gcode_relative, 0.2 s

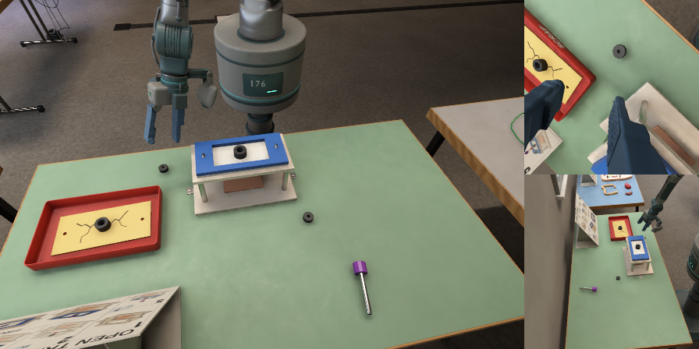R 477 -273 160, 27 -19 -94, -48 82 -31, 56. Base. Camera 1069 -74 695, -64 5 -77, 7 100 1

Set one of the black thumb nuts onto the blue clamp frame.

G91 G1 X-5.4 Y-8.9 Z-9.0 A0.2 B3.2 C2.4 S56.4
